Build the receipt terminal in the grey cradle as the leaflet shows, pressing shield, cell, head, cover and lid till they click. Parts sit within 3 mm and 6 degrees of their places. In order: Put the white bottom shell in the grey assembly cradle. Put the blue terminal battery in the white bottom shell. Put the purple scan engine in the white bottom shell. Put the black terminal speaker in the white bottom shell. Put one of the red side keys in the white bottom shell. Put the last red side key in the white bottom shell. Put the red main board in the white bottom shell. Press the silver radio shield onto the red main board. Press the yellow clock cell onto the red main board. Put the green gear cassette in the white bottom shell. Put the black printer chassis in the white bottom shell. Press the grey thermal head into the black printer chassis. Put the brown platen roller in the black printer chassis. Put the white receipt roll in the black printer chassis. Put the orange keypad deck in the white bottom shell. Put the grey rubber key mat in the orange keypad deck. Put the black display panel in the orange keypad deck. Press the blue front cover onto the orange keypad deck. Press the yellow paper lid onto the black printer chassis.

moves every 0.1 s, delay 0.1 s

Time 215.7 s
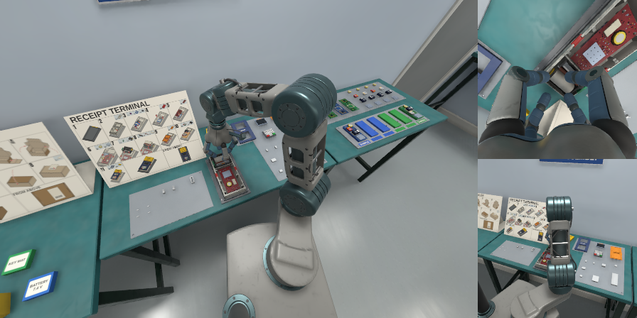C554 R482641367500600500408500462045t500468657i532500657m500532657r469500657e532549322

R538499532t500503499i495500499m500494498r505500498
R541500535500499500500t500502500i498500500m500498500r502500500
R541500535t500503499i496500499m500496499r504500499
R541500535500499500500t500501501i499500501m500500501r500500501
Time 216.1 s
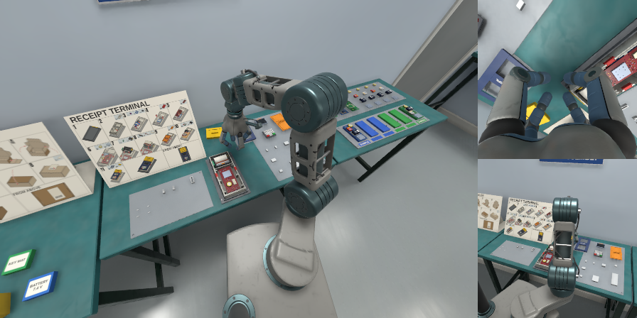C554 R499640381500600500408500460040t500470657i529500657m500529657r471500657e538550326

R541500535t500502499i496500499m500496499r503500499
R542500535t500501501i500500501m500499501r500500501
R541500534501499500500t500502499i497500499m500496499r504500499
R541500534t500501501i500500501m500500501r500500501
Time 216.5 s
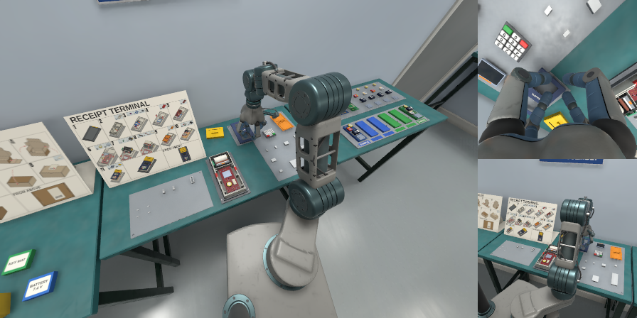C554 R517640396500600499409499459036t500472657i527500657m500526657r473500657e543553332

R541500535t500502499i496500499m500496499r504500499
R541501535500499499500t500501501i499500501m500500501r500500501
R541501535t500502499i496500499m500496499r504500499
R541500535501499500500t500502501i500500501m500500501r500500501
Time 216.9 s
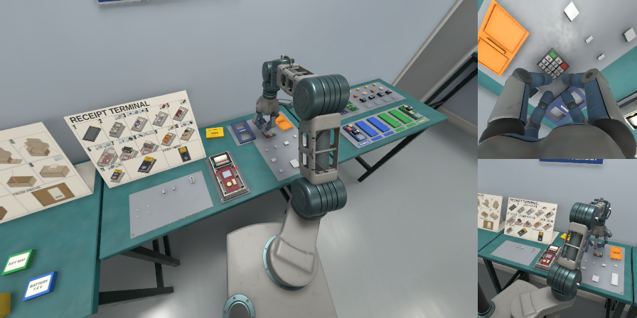C554 R534640411500600499409500458032t500474657i525500657m500524657r475500657e548558342

R541500535501499500500t500503499i496500499m500496499r504500499
R540500534t500501501i500500501m500501501r500500501
R537501532
R533502528
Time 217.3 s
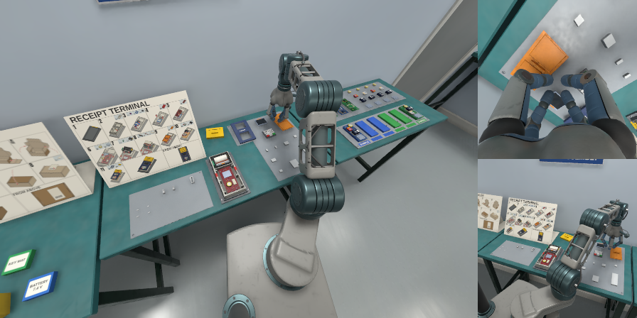C554 R550640424500600499410499457027t500476657i522500657m500522657r478500657e554567353

R523505519501499500500
R512507511
R504505505
hold
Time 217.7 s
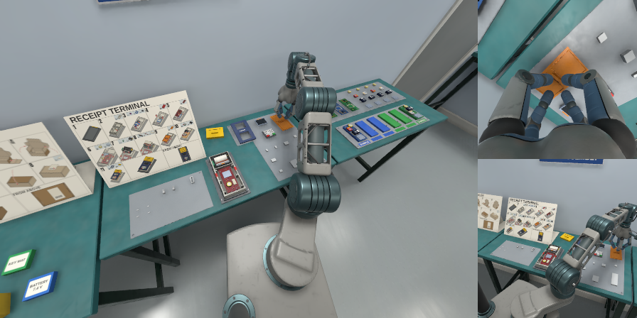C554 R560642433499600500410499456029t500476658i523500658m500524658r476500658e557576361

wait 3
R500500500
hold
hold
R499508499
